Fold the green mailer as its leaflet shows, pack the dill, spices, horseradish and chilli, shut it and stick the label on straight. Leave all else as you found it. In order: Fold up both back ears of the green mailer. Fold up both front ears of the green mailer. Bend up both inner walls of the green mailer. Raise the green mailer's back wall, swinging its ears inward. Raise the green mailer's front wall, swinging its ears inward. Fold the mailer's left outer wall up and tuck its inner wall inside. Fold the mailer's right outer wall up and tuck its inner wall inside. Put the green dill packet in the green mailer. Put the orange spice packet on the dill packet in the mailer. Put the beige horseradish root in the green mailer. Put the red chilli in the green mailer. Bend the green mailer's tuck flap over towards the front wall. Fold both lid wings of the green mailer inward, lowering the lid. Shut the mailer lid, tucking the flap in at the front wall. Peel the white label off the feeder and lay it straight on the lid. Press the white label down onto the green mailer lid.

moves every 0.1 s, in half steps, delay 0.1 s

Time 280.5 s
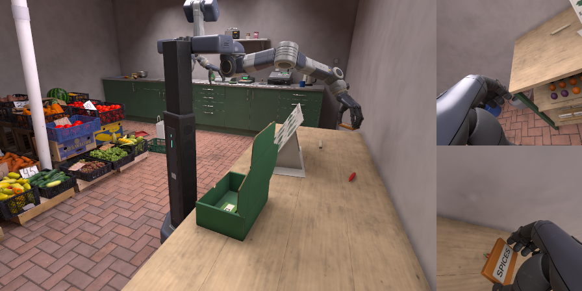C520 R656567526491599493560499420063t514512624i521593627m504587626r488586622l472587610e572493523 L499541697519598499402519504075t515498625i521409626m504409625r488408622l473407608e422559702

R493412505500498502500e486494489
R490426508500492500500e488506486
R485438514500488500500e485510483
R478450520502484498500e480512478
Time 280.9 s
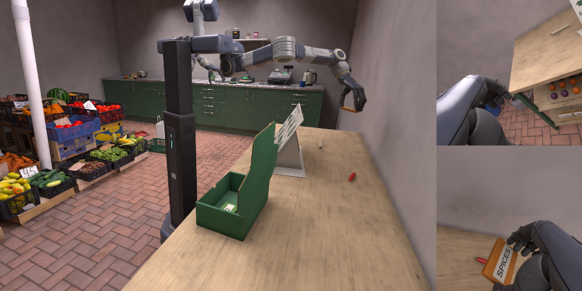C520 R655551527491599492563500422063t514512624i521593627m504587626r488585622l472587610e570493521 L499541697519598499402519504075t515498625i521409626m504409625r488408622l473407608e421560702

R470460529502478498500e474512475
R463470538502472498500e468504474
R457480545504468499500e464496475
R455488549504466499500
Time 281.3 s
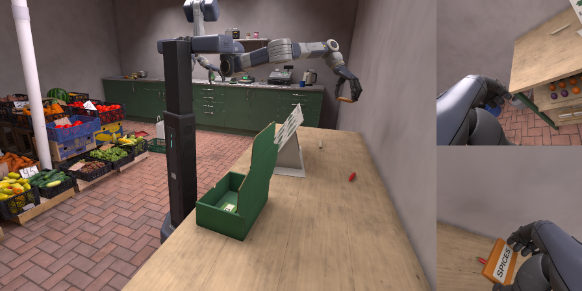C520 R648541535494600492577500436063t514512624i521593627m504587626r488585622l472587610e562494514 L499541697519598499402519504075t515498625i521409626m504409625r488408622l473407608e422560702

R452494550505464497500
R452498550505464497500
R455500549504464499500e467508480
R455500549504464499500e468502484
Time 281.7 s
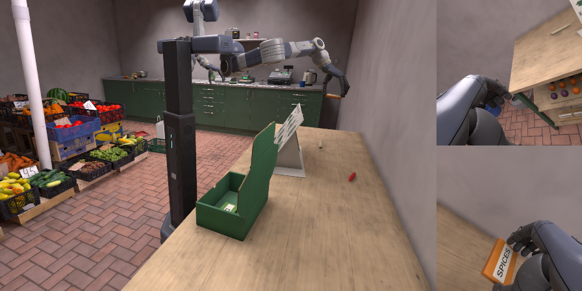C520 R638540546498600494591499459063t514512624i521593627m504587626r488585622l472587610e553496509 L499541697519598499402519504075t515498625i521409626m504409625r488408622l473407608e422559702

R455498547504466499500
R455498549504466499500e478534484
R455500549504464499500e491576484
R455500547502464498500e502598490
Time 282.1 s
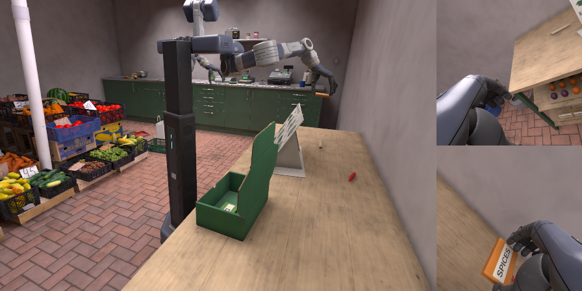C520 R629540557500600496599499485063t514512624i521593627m504587626r488585622l472587610e548504505 L499541697519598499402519504075t515498625i521409626m504409625r488408622l473407608e422559702

R457498545503466496500e502588498
R457500547504466499500e503568505
R455500547504464499500e503556509
R455498549502464498500i501498500m500490498e505554509
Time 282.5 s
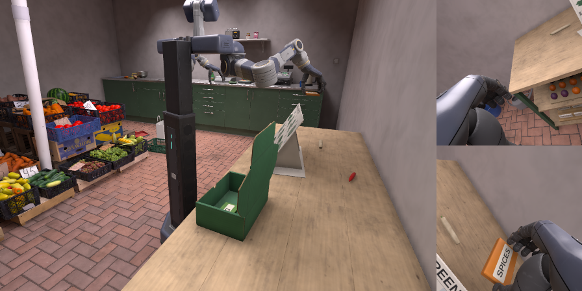C520 R619540568503600499599497512063t514512624i521593627m504587626r488585622l472587610e549520505 L499541697519598499402519504075t515498625i521409626m504409625r488408622l473407608e422560702

R455498549504466499500e511560516
R455498549504464499500e516566523
R455500547504464499500e519568530
R457500547504466499500e522566534
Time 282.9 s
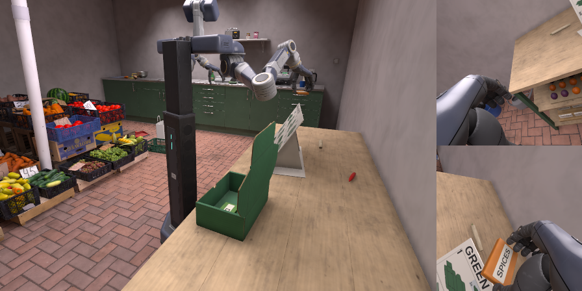C520 R611540577504600502593495535062t514512624i521592627m504587625r488585622l472587610e551531508 L499541697519598499402519504075t515498625i521409626m504409625r488408622l473407608e422560702

R457500547503466496500e524558539
R455498547503464496500e517538529
R455498547502464498500
R455500547504466499500
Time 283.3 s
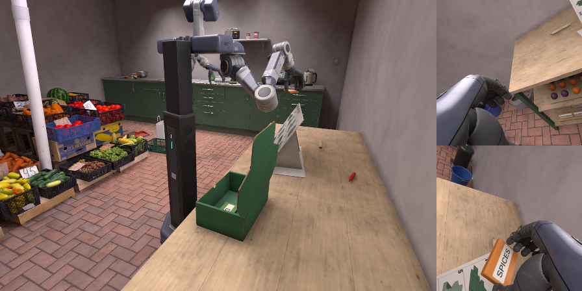C520 R600540589506600506578492562062t514512624i522592627m504587625r488585622l472587610e555543516 L499541697519598499402519504075t515498625i521409626m504409625r488408622l473407608e422559702

R457500547504466499500
R457498547504464499500
R457498547504464499500
R457500547502464498500e520502514
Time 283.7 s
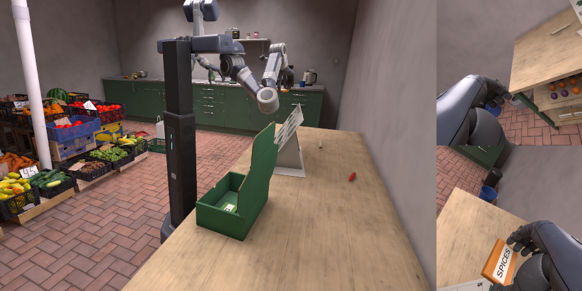C520 R591540600505599510559489580062t514512624i522592627m504587625r488585622l472587610e559546520 L499541697519598499402519504075t515498625i521409626m504409625r488408622l473407608e422560702

R455500545502466498500e520500514
R455500545505466497500t501510499i500499500e521504520
R455498547505464497500e526506525
R457498547504464499500e530502528
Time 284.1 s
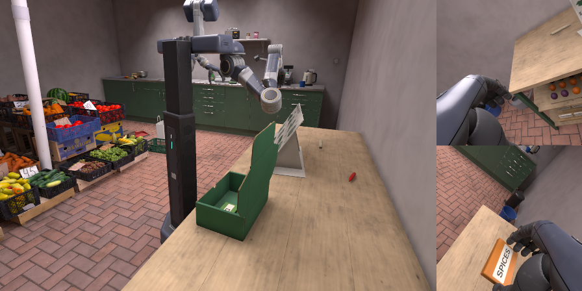C520 R581540611504599513535486593062t515512624i521592627m504587625r488585622l472587610e564546524 L499541697519598499402519504075t515498625i521409626m504409625r488408622l473407608e422560702

R457500547504466499500e529500530
R457500547504466499500
R460498544504468499500
R475498526502480498500
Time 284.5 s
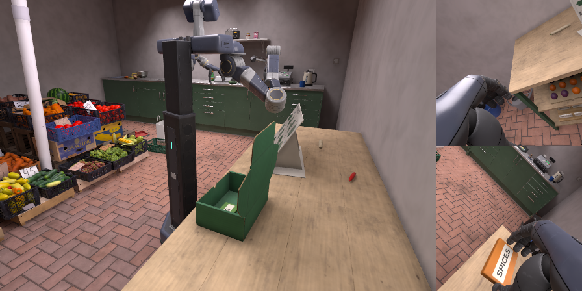C520 R572540621501599517509483598062t515512624i521592626m504587625r488585622l472587610e571546531 L499541697519598499402519504075t515498625i521409626m504409625r488408622l473407608e422560702

R491500506
hold
hold
hold
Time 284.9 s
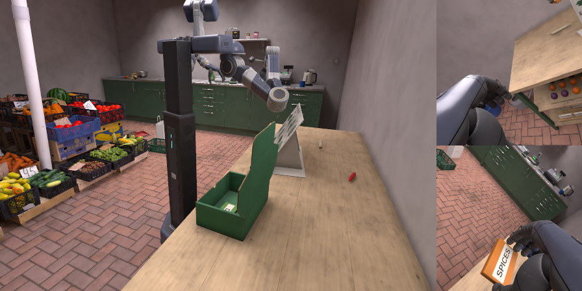C520 R570540624500599517503483598062t515512624i521592626m504587625r488585622l472587610e571546532 L499541697519598499402519504075t515498625i521409626m504409625r488408622l473407608e421560702

hold
hold
R500500498
hold
hold
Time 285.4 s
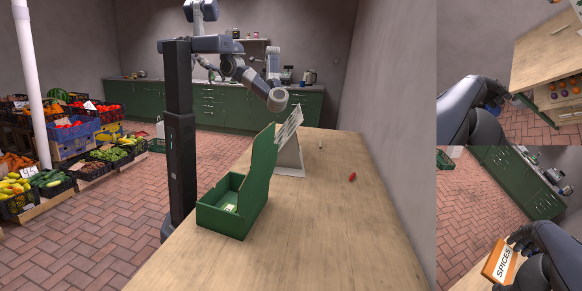C520 R570540624500599517503483598062t515512624i521592626m504587625r488585622l472587610e571547532 L499541697519598499402519504075t515498625i521409626m504409625r488408622l473407608e422560702

R498498498
hold
B500500498
B500500493
B500500486
B499499479
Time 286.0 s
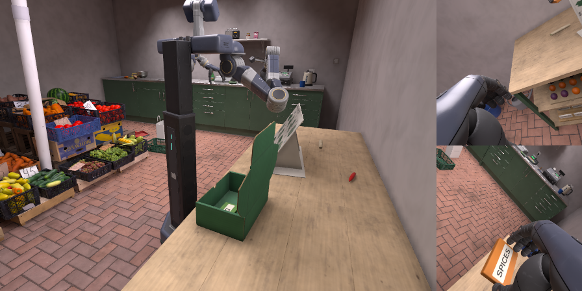C520 R570540623501599517504483598062t515512624i521592626m504587625r488585622l472587610e571547531 L500541697519598499402519504075t515498625i521409626m504409625r488408622l473407608e422560702

B499499471
B499499464
B498499457
B498499451
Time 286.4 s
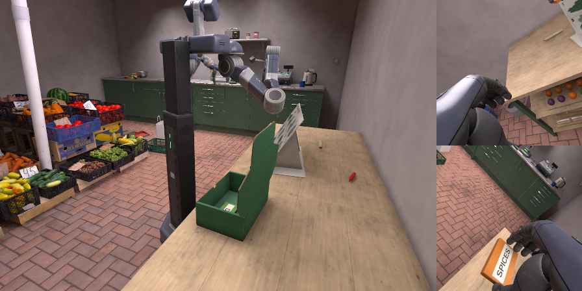C520 R572540612502599517514483597062t515512624i521592626m504587625r488585622l472587610e562547519 L510541693518598497403519514075t515498625i521409626m504409625r488408622l473407608e435560706

B498499445
B498499440
B498499436
B498499431
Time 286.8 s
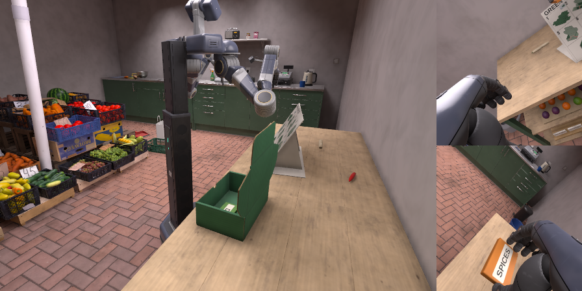C520 R572540593505599516531483594062t515512624i521592626m504587625r488585622l472587610e545547503 L525541683518598494407519531075t515498625i521409626m504409625r488408622l473407608e455560710

B497498427
B497498424
B497498422
B498498419
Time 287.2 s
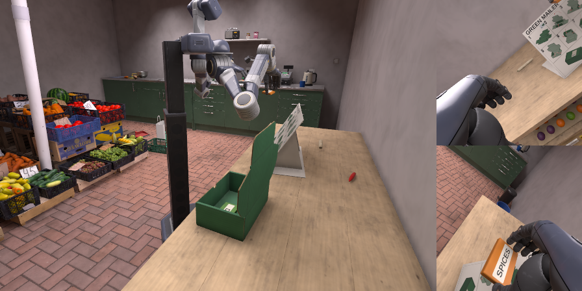C520 R568540568509599515551483584062t515512624i521592626m504587625r488585622l472587610e520547486 L542541667516598490416519551075t515498625i521409626m504409625r488408622l473407608e480560709

Rt499510499i499499500 B497498418
B497499418
B497499419
B498498419
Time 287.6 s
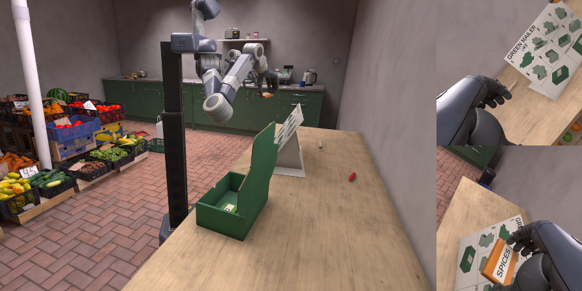C520 R557540543512598512571483568062t514512624i521592626m504587625r488585622l472587610e490547476 L557541645513598486432519571075t515498625i521409626m504409625r488408622l473407608e507560701

B497498421
B497498423
B497498426
B498499429
